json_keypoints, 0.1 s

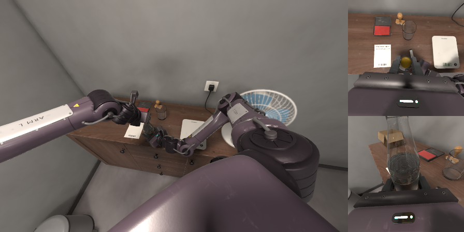R 532 -146 78, 91 24 -33, 25 -97 1, 55. L 520 -151 223, 37 -44 -82, -76 -65 0, 30. Camera 119 -47 696, 52 -38 -76, -58 -81 0
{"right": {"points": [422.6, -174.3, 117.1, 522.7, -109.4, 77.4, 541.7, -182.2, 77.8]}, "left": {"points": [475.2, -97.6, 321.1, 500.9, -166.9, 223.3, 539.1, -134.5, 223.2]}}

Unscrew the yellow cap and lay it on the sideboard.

{"right": {"points": [423.5, -174.2, 118.3, 523.7, -111.2, 77.6, 541.7, -180.4, 77.6]}, "left": {"points": [463.4, -111.5, 320.3, 515.7, -158.3, 222.4, 527.1, -140.8, 222.3]}}
